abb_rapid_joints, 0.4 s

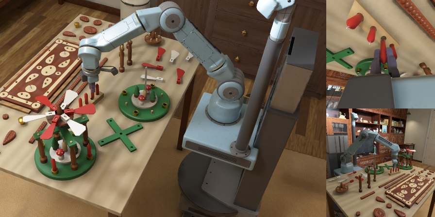R joints -13 39 22 81 -36 73 -28, 581 258 84, 0 0 -100, 71 -71 0, 12. Torso joints 372. Base. Camera -42 1327 1163, 20 -69 -69, -93 -35 8
MoveAbsJ [-13.4,39.5,21.6,81.2,-35.6,73.2,-27.6], vmax, fine, tool0;
g_MoveTo 12.1;
Set_torso [372.1];
Set_base [0.0,0.0,0.0];

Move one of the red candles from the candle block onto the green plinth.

MoveAbsJ [-14.3,31.0,24.8,93.2,-33.6,69.3,-20.4], vmax, fine, tool0;
g_MoveTo 0.0;
